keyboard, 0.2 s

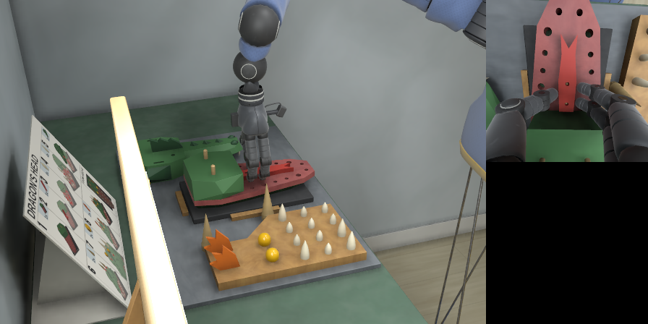R 3 726 1261, 1 100 -1, 25 -1 -97, 33, tips 0 -28 176, 15 27 178, -15 27 178. Base. Camera 809, -2 49 87, 100 3 0

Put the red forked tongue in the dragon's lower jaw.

> z5 thumb 0 -1 0
